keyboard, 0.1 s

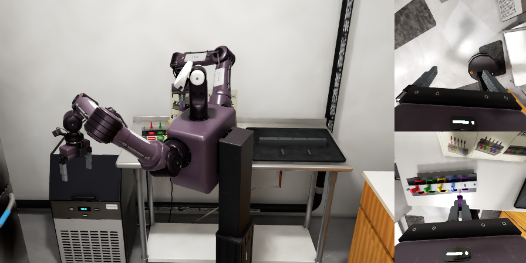R -82 796 2055, 1 100 0, 99 -1 12, 6. L -462 784 1312, -4 100 -5, 53 6 85, 110. Base. Camera 1067, 0 42 91, 100 0 0

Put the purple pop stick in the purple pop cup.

R> d1 w1 x6 L> d1 r1 w1
